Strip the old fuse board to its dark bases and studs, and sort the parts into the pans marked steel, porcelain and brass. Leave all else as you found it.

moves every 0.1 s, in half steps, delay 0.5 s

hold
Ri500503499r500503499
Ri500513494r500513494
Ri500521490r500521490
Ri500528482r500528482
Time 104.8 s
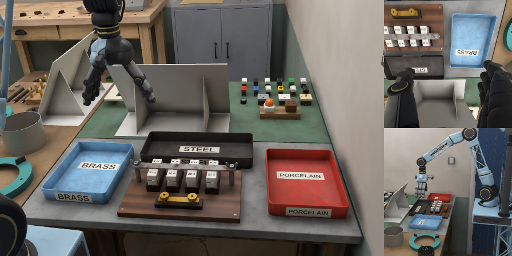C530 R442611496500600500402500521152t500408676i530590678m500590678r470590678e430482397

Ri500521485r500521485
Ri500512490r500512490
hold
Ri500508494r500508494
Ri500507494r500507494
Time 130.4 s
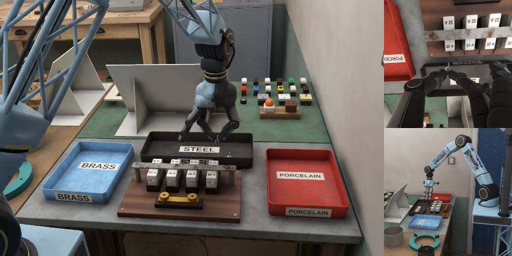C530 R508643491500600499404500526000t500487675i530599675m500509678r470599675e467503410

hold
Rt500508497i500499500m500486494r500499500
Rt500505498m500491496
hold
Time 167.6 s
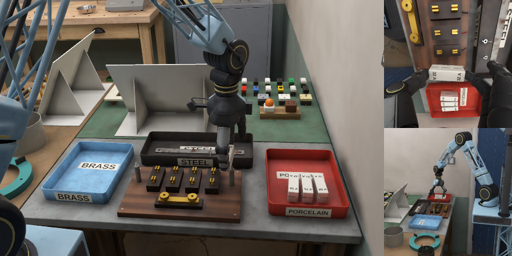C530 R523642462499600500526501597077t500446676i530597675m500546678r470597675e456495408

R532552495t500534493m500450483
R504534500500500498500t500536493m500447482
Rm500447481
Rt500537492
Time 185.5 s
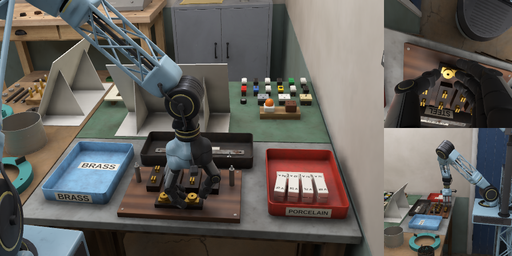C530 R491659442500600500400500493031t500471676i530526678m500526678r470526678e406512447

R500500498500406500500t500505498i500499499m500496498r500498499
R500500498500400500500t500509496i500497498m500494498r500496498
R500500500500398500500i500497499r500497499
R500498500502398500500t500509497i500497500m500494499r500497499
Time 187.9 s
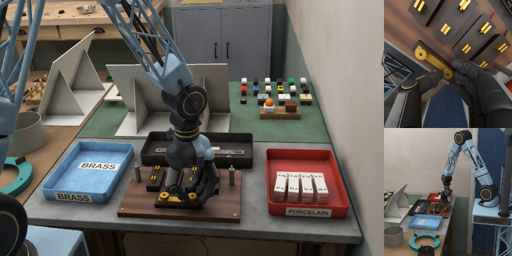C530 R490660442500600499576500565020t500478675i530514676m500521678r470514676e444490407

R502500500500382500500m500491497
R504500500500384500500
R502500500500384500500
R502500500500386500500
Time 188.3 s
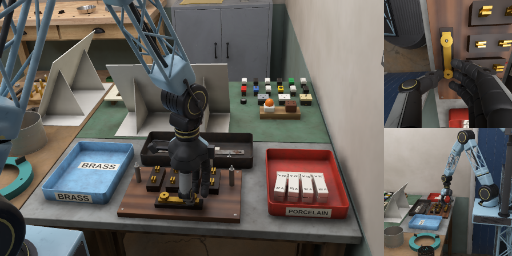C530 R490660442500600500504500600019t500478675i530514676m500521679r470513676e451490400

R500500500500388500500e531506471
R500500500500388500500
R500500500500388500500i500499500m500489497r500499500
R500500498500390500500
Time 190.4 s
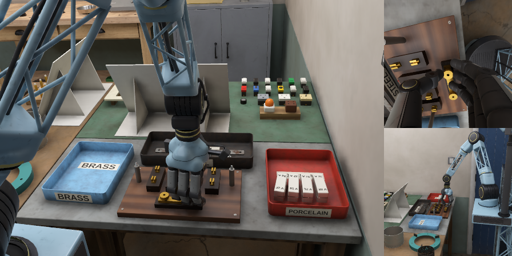C530 R491659442500600500460500408021t500477676i530514676m500522679r470513676e474495377

R500500502500610500500t500496500i500508501m500503499r500509501
R500500500500610500500i500506501r500506501
R500500500500612500500
R500500500500612500500r500502501
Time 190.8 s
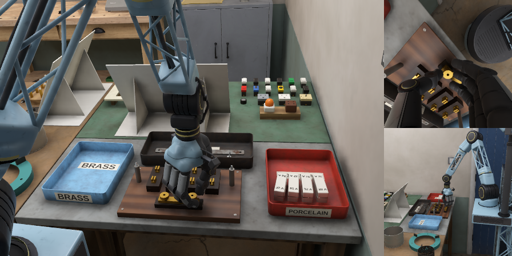C530 R491659441500600500415500448023t500476676i530516676m500523679r470515676e468492382

R500500500500610500500
R500500500500610500500
R500500500500614500500
R500498502500616500500
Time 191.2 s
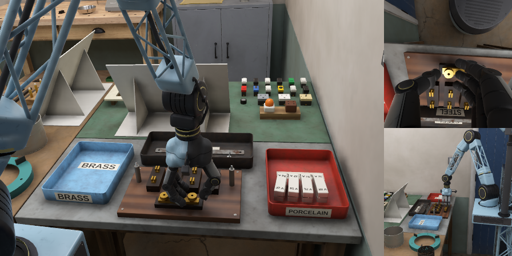C530 R491659442500600500406500533033t500471676i530526678m500527678r470525678e460490391

R500498500498616500500
R500500500498614500500
R500502500500616500500
R500500500500616500500
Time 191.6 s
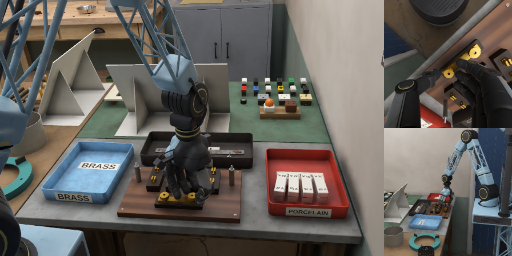C530 R491659442500600500457500590033t500471676i530526678m500527678r470527678e453489397

R498500500500616500500
R498500500500614500500
R500500500500612500500
R500500500500610500500
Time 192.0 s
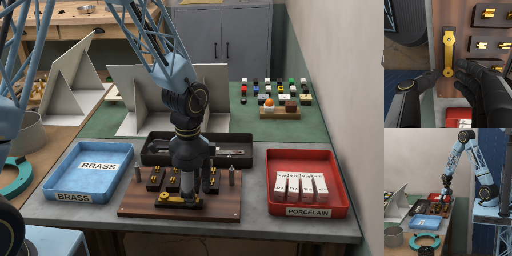C530 R491659442500600500537500593033t500471676i530526678m500527678r470527678e447490404

R500500500500610500500
R500500498498610500500
R500500498498610500500
R500500500500610500500
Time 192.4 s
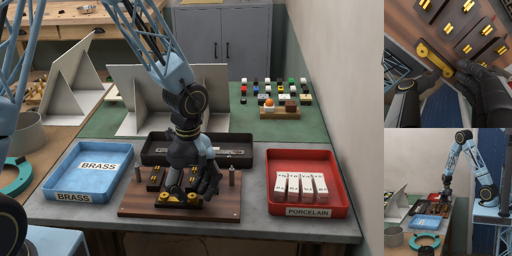C530 R491659442500600500593500536033t500471676i530526678m500527678r470527678e440490410

R498502500500610500500
R500500500500610500500
R498500502498610500500
R498500500498608500500
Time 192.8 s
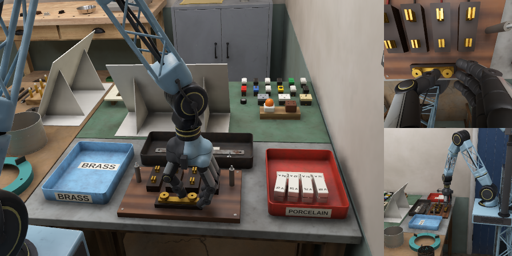C530 R491659441500600500591500459033t500471676i530526678m500527678r470527678e434492417

R500502500498606498500
R500502500500606498500
R500500500500604500500
R500500500500604500500
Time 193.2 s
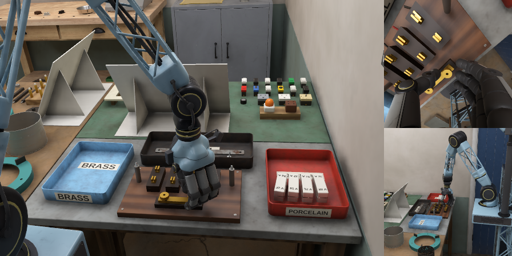C530 R491659442499600500536501407033t500471676i530526678m500527678r470527678e426495425

R500500500500602500500
R498502502500602500500
R500502500500600500500
R500504500498592502500
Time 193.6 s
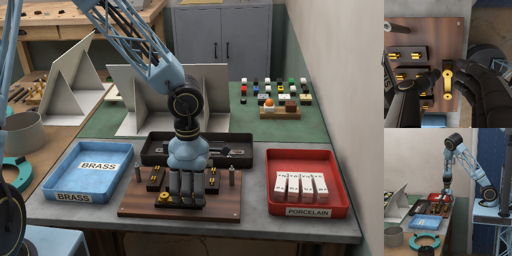C530 R491659442500600500461500408033t500471676i530526678m500527678r470527678e418500433

R500502500500558502500
R500502500500522500500
hold
hold
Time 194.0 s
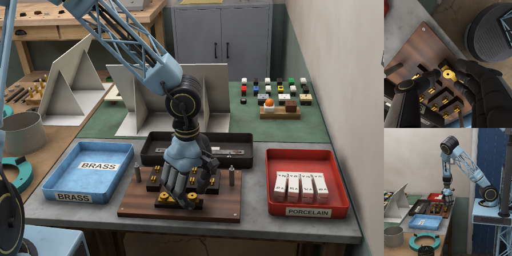C530 R491659442500600500410500457033t500471676i530527678m500527678r470527678e410507441

Rr500499500
Rt500504500i500496500m500497500r500496500
R500502500t500505500i500495500m500496500r500494500
Rt500505500m500496500
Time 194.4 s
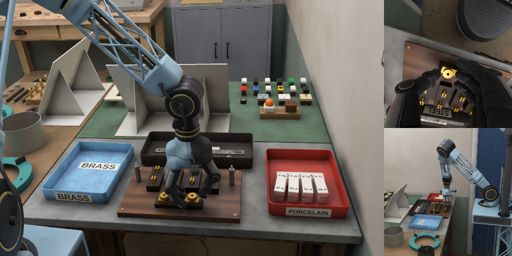C530 R491659442500600500400500491033t500471676i530526678m500527678r470527678e407510445

Rt500505500i500495500m500496500r500495500
Rt500505500i500496500m500496500
R498500500500494500500m500496500
R498500500500462500500t500502500i500499500m500500499
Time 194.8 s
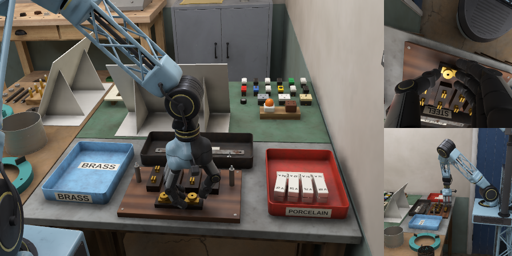C530 R491659442500600500401500490031t500472676i530525678m500526678r470525678e408510445

R498500500500426500500t500505498i500499499m500498499r500497499
R500500500500404500500t500510496i500497499m500497499r500495498
R500500500500398500500t500511495i500496498m500496499
R498498500500396500500t500511496i500496499m500495499r500496499
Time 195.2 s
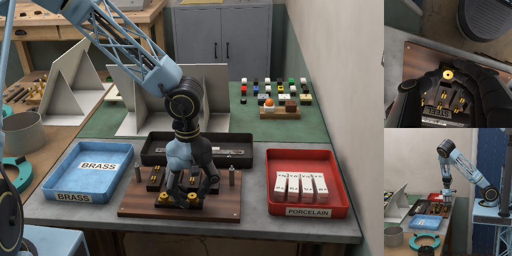C530 R491659442500600500401500490022t500477676i530520678m500522678r470519678e408510445

R498498498500396500500m500494499
R498498498500394500500t500509497
R498498498500392500500
R498498498500392500500m500494498
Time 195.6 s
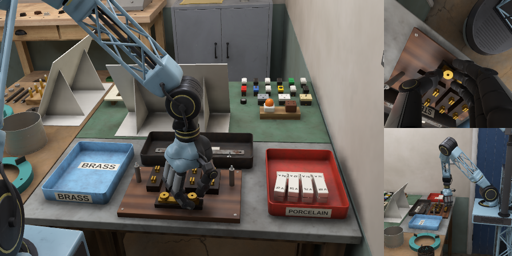C530 R491660442500600500414500450021t500477676i530518677m500522677r470517678e412505440

R498498496500392500500t500510497m500493498r500499500
R500498496500390500500i500499500
R500500496500388502500
R502498496500388502500
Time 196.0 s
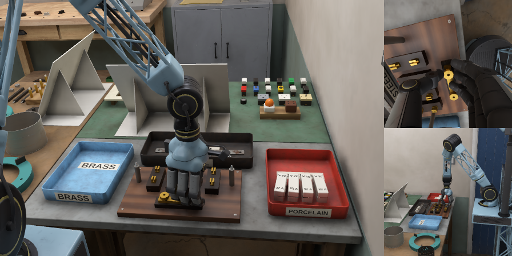C530 R491660442500600499478499402020t500479675i530514676m500522678r470513677e422498430

R502498496502388500500t500509497
R502498496502388500500i500501500m500494498
R502500498500388500500t500508497r500501500
R504500498500386500500t500507497m500495498
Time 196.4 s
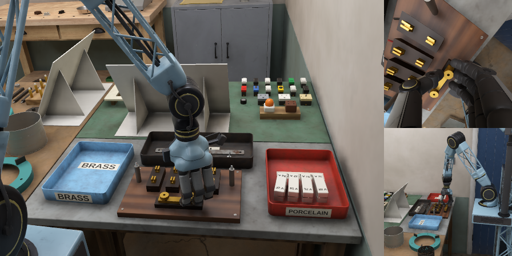C530 R490659442501600499552499415020t500479676i530514676m500522678r470513677e430494422

R504498498500384500500t500507498m500495499
R504498498500382500500t500508497m500494498
R504500500500382500500t500510497i500499500r500499500
R504498500500382502500
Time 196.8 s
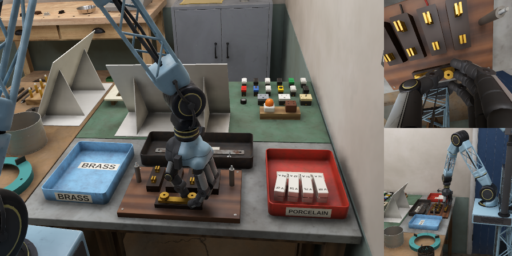C530 R490659442500600500597500477020t500478676i530514676m500522678r470512676e437491414

R504498500500382502500m500493498
R504498500500382500500
R502498502502382500500t500509497m500493498
R502498502502382500500t500507497i500501500m500494498r500501500
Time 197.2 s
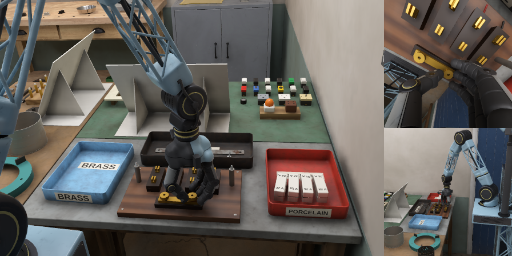C530 R490660442500600499584500555020t500478676i530514676m500522678r470513677e444490407

R504500502500382500500t500506498i500502501m500495499
R502500502500382500500t500505498r500502501
R500498502500382500500
R500498500500384500500t500507498r500501500
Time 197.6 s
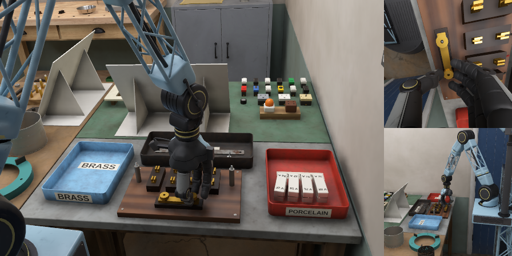C530 R490659442500600499517501599020t500479676i530514676m500522678r470512676e451490400

R500500500500386500500
R500500500500388500500m500494498
R500500500500388500500t500506498
R500500500500388500500
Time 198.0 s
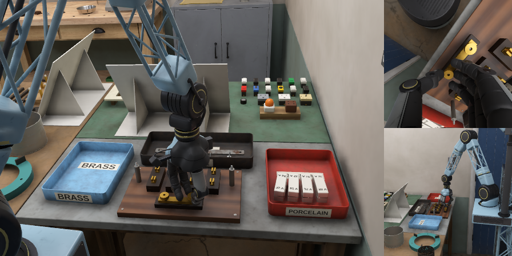C530 R490659442500600500439500579021t500478676i530515677m500522678r470514677e458490394

R500500500500388502500t500505498
R500500498500390502500
R500500498500390500500
R498500498500390500500t500507498
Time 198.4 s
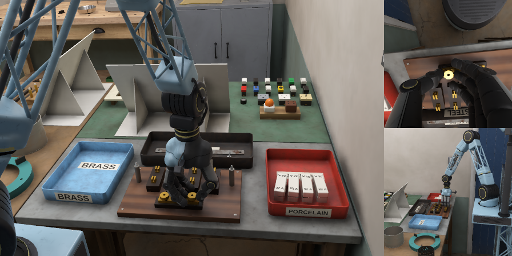C530 R491659442500600500402500520020t500479676i530515677m500522678r470514677e463491389

R498500500500412500500i500499500r500499500
R498500498500454500500t500508497
hold
Rt500507498
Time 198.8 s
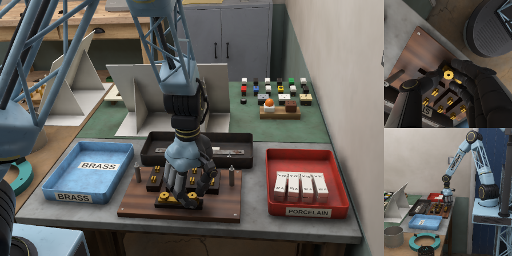C530 R491659442500600500422500437020t500478676i530515677m500522678r470514677e473494379

Rt500506498i500501500r500501500
Rt500505499m500497499
R498498498t500502499i500501500m500499500r500501500
R498494498500508500500t500500499m500501500
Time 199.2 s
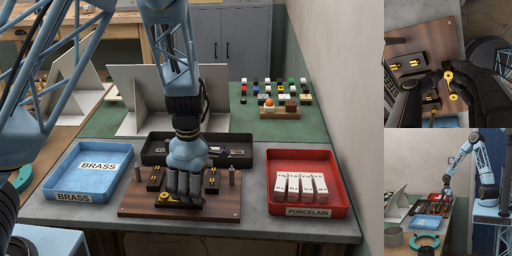C530 R491659442500600500462500407020t500478676i530515677m500522678r470514677e477496375

R498496498500544500500t500499500
R498498498500584500500i500501500m500501500r500501500
R498500500500608500500t500499500i500502500m500502500r500502500
R500498500500612500500t500498500i500504500m500504500r500504500
R500498500500612500500t500493500i500509501m500507500r500510501
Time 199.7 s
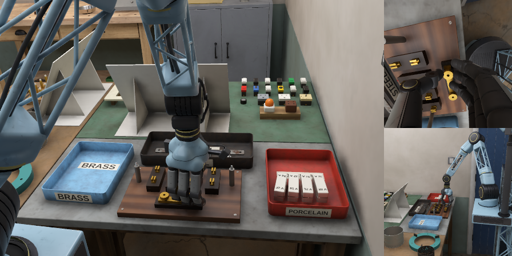C530 R491659442500600500462500407021t500478676i530515677m500522678r470514677e477496375

R500498500500612500500t500493499i500509501m500505500r500510501
R498500500500610500500t500496499r500508501
R500500502500610500500i500504500m500499500
R500500502500610500500t500501500r500502500
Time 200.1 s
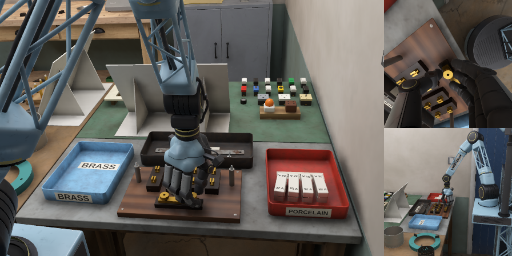C530 R490659442500600500417500443024t500476676i530516677m500523678r470515677e469493382

R500500500500610500500
R500500500500610500500i500501500r500501500
R500500500500612500500
R500500500500614500500
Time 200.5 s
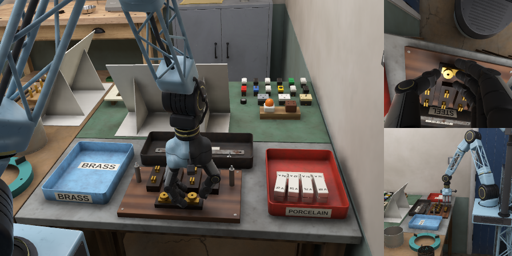C530 R490659442500600500402500519035t500470676i530525678m500529678r470525678e462491388

R500500500500616500500
R500498500500616500500
R500498500500616500500
R500500500500614500500
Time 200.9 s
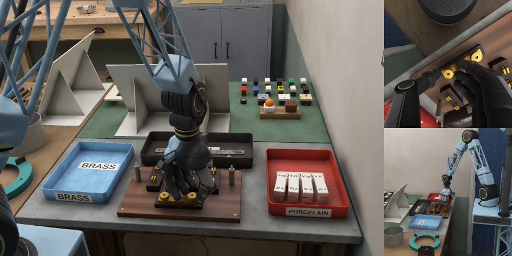C530 R490659442500600500444500583033t500471676i530527678m500527678r470526678e456490395

R500502500500614500500
R500500500498616500500
R500500500500616500500
R500500500500616500500
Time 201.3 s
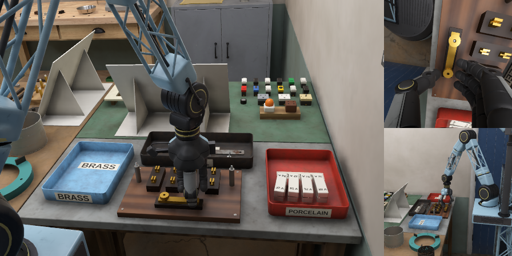C530 R491659442500600500523500597033t500471676i530527678m500527678r470527678e449489401

R500500498500614500500
R500500500500612500500
R498500500500610500500
R498500500498610500500
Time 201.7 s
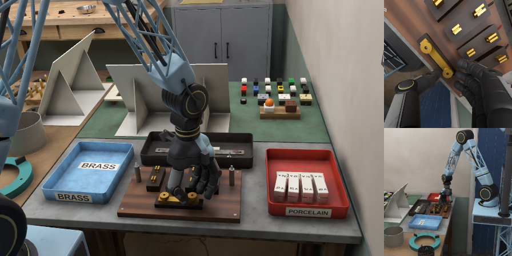C530 R491659442500600500587500550033t500471676i530527678m500527678r470527678e442490408

R498500500498610500500
R500502500500610500500
R500502500500610500500
R500500500500610500500
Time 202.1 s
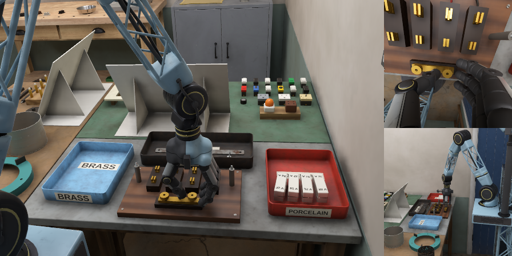C530 R491659442500600500596500472033t500471676i530527678m500527678r470527678e436491414

R498500502498610500500
R500500500498608500500
R500500500500606500500
R500500500500606500500
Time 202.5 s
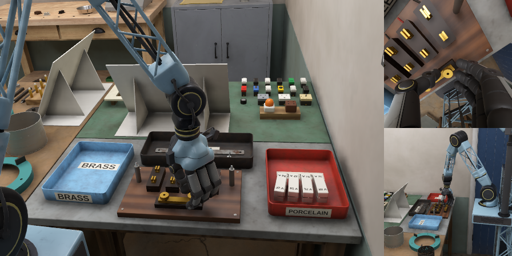C530 R491659442500600500548500412033t500471676i530527678m500527678r470527678e429494422

R500502500498604500500
R500502502498602500500
R498502500500600500500
R498502498500600500500
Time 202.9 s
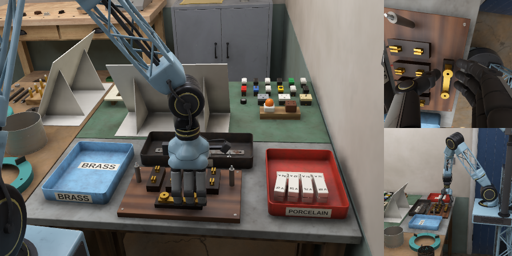C530 R491659442500600500473500404033t500471676i530527678m500527678r470527678e420498430

R500502500500576500500
R500502502498538500500
hold
hold
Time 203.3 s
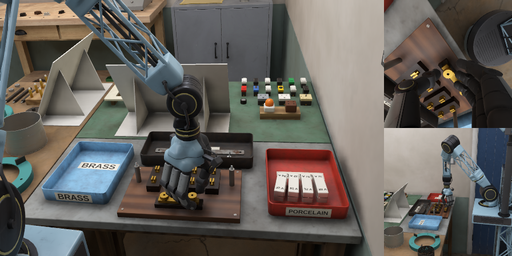C530 R491659442500600500415500447033t500471676i530527678m500527678r470527678e412505439

hold
R502502498t500504500i500496500m500496500r500497500
Rt500505500i500495500m500495500r500496500
Rr500496500
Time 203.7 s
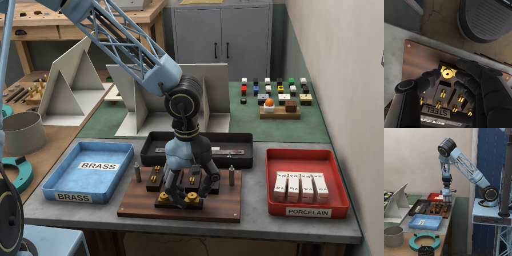C530 R490659442500600500401500489033t500471676i530527678m500527678r470527678e408509444

Rt500505500i500495500m500495500r500496500
Rt500505500i500496500m500495500r500496500
R500502500500494500500t500501500i500501500m500501500r500501500
R500502500500460500500t500503498i500500499m500499499r500500499
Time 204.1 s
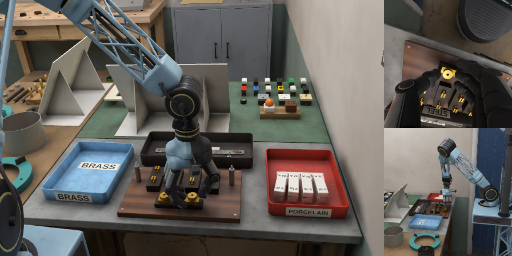C530 R491659442500600499401500488028t500473676i530524678m500525678r470525678e409509444

R500500500502422500500t500507497i500498499m500497498r500498499
R500498500502402500500t500510497i500496499m500495499r500496499
R500498498500398500500t500509497i500496499
R498498498500398500500i500497499m500494498r500497499
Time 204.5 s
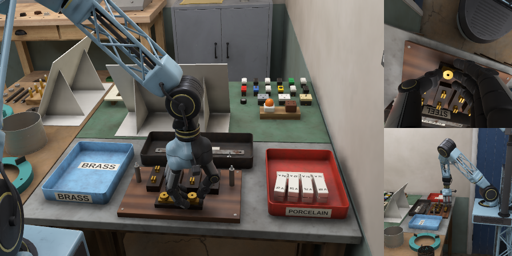C530 R491659442500600499401500487022t500477676i530520678m500522678r470521678e409509444

R498498498500396500500t500509497i500497499m500493498
R500498498500394500500i500498500r500498500
R500500498500392500500
R500498496502394500500
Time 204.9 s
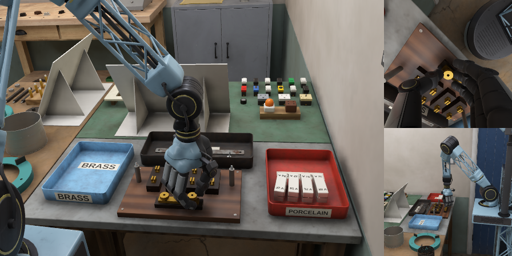C530 R491660442500600500421500439020t500478675i530518677m500522678r470519677e414504438

R500498496502392500500m500493498
R500498496500390500500
R502498496500390500500
R502500496500390500500
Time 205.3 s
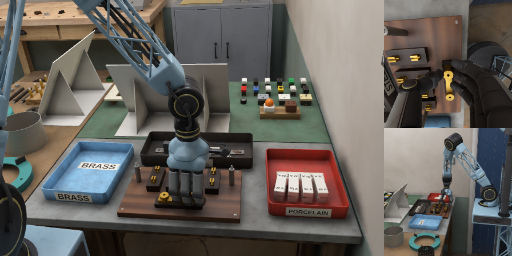C530 R491660442500600499493499400020t500479675i530516676m500522678r470517676e424497428

R502498496500388500500
R502498498500388500500
R504500498500388500500
R504500498500386500500
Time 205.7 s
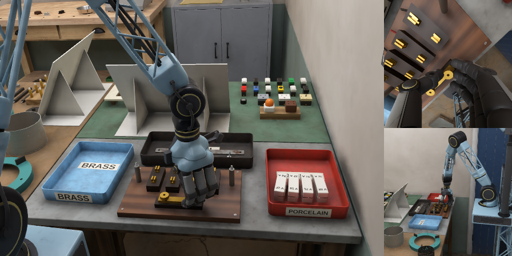C530 R490659442500600500557500418020t500478675i530515677m500521678r470516677e430494422

R504498498500386500500
R504498498500384500500
R504500498500384502500
R504500498500384502500
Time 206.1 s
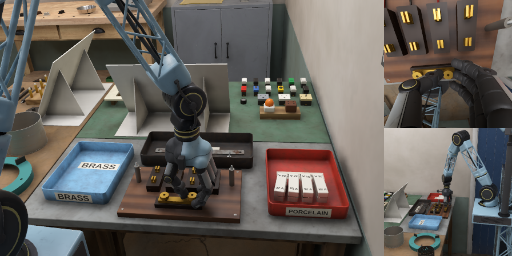C530 R490660442500600499600500492020t500478675i530515677m500521678r470516677e438491413

R504498500500384500500
R502498500500382500500
R502500500500382500500t500510497i500499500m500492498r500499500
R502500500500384500500
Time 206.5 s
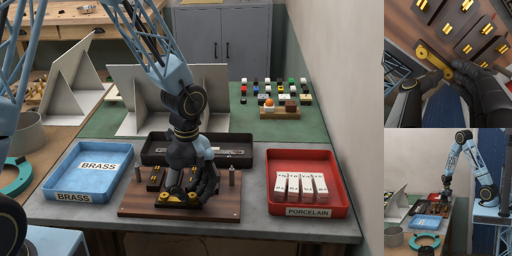C530 R490660442500600499574500567020t500478675i530515677m500521678r470516677e445490406

R502498500500384500500
R502500500500384502500i500499500
R502500500500384502500m500490497r500499500
R500500500500384500500t500507498
